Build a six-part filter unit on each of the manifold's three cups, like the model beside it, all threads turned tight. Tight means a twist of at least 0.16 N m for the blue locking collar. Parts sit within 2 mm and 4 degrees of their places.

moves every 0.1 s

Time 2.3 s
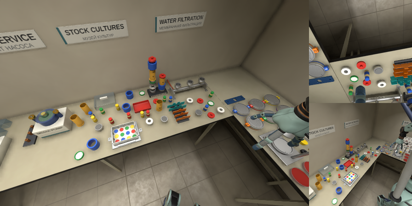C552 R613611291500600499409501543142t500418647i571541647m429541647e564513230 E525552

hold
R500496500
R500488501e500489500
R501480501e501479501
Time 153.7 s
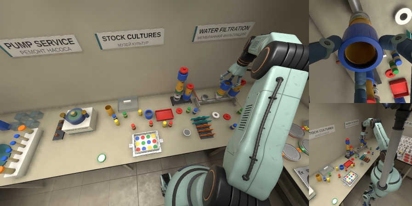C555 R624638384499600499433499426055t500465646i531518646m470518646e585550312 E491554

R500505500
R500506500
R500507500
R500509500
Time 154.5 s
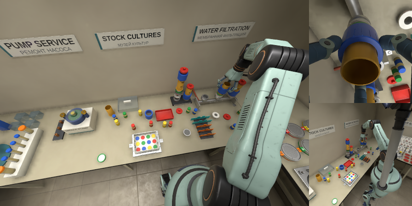C555 R624648384499600499433499426055t500465646i531518646m470518646e586553314 E491554

R500516500
R500514500
R500512500
R500511500
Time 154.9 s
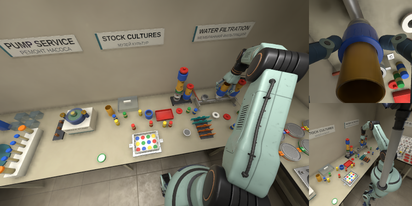C555 R624654384499600499433499426055t500465646i531518646m470518646e587556315 E491554

R500510500
R500509500
R500507500
R500505500
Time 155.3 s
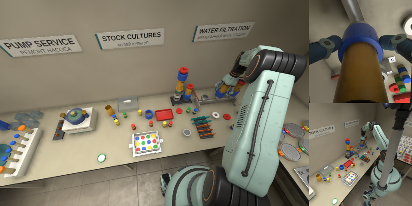C555 R624658384499600499433499426055t500465646i531518646m470518646e587558316 E491554

R500504500
hold
hold
R500501499t500510498i488494496m514493496
R499500500501503500500t500515496i482491493m520490493
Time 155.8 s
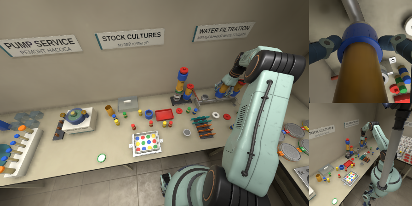C555 R624658384499600499433499426054t500464646i530517646m469517646e587558316 E491554

R500500500501516500500t500516495i481490492m521489492
R500500500500532500500
R500500500500546500500i481490493
R500500500500554500500
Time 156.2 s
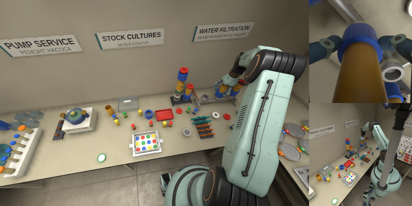C555 R624658384500600500408500460054t500465646i529517646m470517646e587557316 E491554

R500500499500558500500
R500500499499558501500
R500500500499558501500
R500500499500559500500
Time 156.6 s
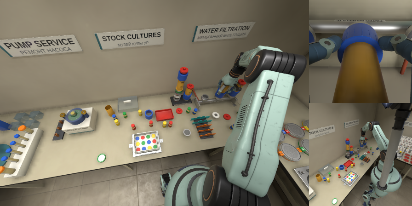C555 R624658384500600500410500545054t500465646i529517646m470517646e587558316 E491554

R500500499500559500500
R500500499500558501500
R500500499500559501500
R500500499499559501500
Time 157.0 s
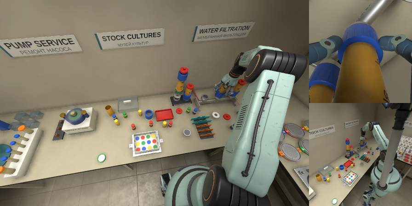C555 R624658384500600500478499597054t500465646i530518646m470518646e587557316 E491554

R500500499499559501500
R500500499499559500500
R500500499500559500500
R500500499500559501500
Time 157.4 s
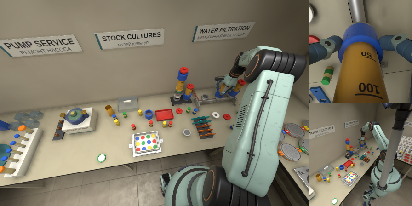C555 R624658384500600500561500579054t500465646i530517646m470518646e587557316 E491554

R500500499500558501500
R500500500499559501500
R499500500499559501500
R500500499500558500500
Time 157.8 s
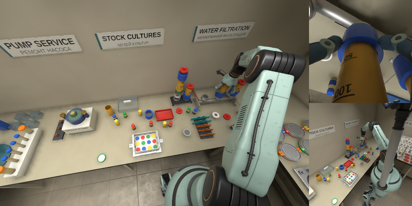C555 R624658384500600500600500504054t500465646i530517646m470518646e587558316 E491554

R500500499500559500500
R500500500500559501500i479490492m519487492
R500500500500558501500
R500500499500560501500
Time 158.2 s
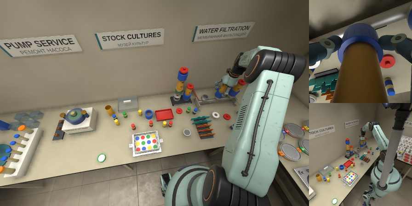C555 R624659384500600500575500433054t500465646i530517646m470517646e587558316 E491554

R499500499500559501500
R500500500500557500500
R500500500500551500500
R500500500500540501500t500512497i485493495m515491495
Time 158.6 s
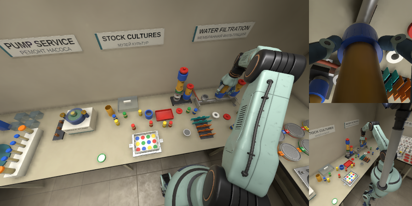C555 R624659384500600500490500400053t500465646i530517646m470517646e587558316 E491554

R500500500500523501500t500504499i495497499m505497499
R500500500500508500500t500499500i501500500m499501500
Rt500497500i503501500m498502500
Rt500497500i503502500m497502500
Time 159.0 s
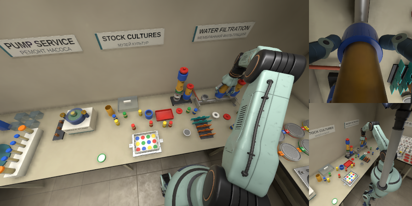C555 R624659384500600500470500405057t500463646i531517646m468518646e587558316 E491554

R500500500m498501500
Rm498501500
Rt500499500i501501500
Rm499501500
Ri501501501m499501500
Ri501501501
Rt500499500
hold
R500500500500497500500
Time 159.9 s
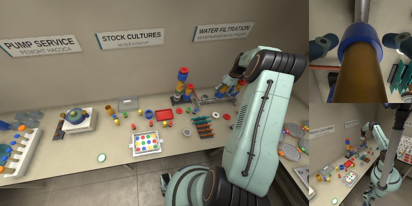C555 R624659384500600500470500405065t500460646i535520647m465520646e587558316 E491554

R500500500500482500500
R500500500500465500500
R500500500500452500500
R500500500500445500500
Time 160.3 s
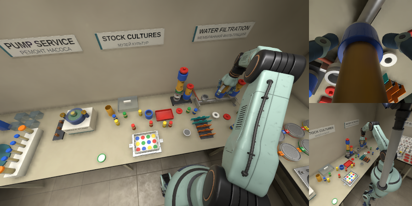C555 R624659384500600500516500401065t500459646i535520647m465520646e587558316 E491554

R500500500500442499500
R500500500501441499500
R500500500501441500500
R500500500500441500500
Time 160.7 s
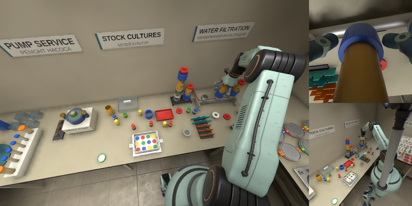C555 R624659384500600500586500449065t500459646i535520647m465520646e587558316 E491554

R500500500500442500500
R500500500500441500500
R500500499500441500500
R500500500500442500500
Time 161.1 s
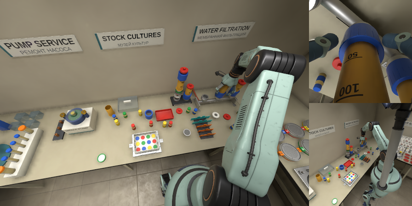C555 R624659384500600500594500533065t500459646i535520647m465520646e587558316 E491554

R500500500501441500500
R500500500501441499500
R500500500500441499500
R500500500500441500500
